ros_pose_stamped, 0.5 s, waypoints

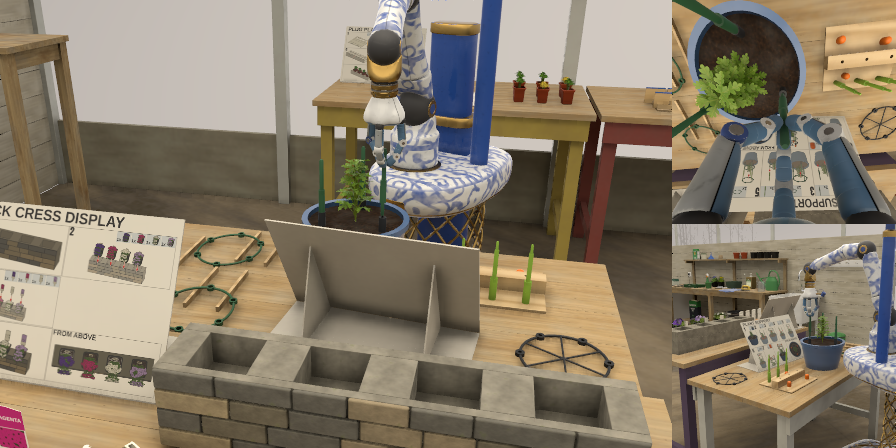R 467 142 314, -4 1 -100, 25 97 0, 5, tips 0 -10 146, 9 6 147, -9 5 146. Base. Camera 1725 886 769, -76 -53 -39, -57 82 0
pose: {position: {x: 0.4671, y: 0.1423, z: 0.3144}, orientation: {x: -0.126, y: -0.992, z: -0.001, w: 0.020}}
gripper: {position: 0.0047}
thumb: {thumb_x: 0.0000, thumb_y: -0.0103, thumb_z: 0.1464}
index: {index_x: 0.0089, index_y: 0.0055, index_z: 0.1471}
middle: {middle_x: -0.0090, middle_y: 0.0050, middle_z: 0.1458}
base: {forward: 0.0000, left: 0.0000, turn_left: 0.000}

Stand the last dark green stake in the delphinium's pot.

pose: {position: {x: 0.4682, y: 0.1425, z: 0.3061}, orientation: {x: -0.126, y: -0.992, z: -0.003, w: 0.022}}
gripper: {position: 0.0000}
thumb: {thumb_x: 0.0000, thumb_y: -0.0010, thumb_z: 0.1415}
index: {index_x: -0.0032, index_y: -0.0032, index_z: 0.1391}
middle: {middle_x: 0.0000, middle_y: 0.0000, middle_z: 0.1408}
base: {forward: 0.0001, left: -0.0001, turn_left: 0.000}
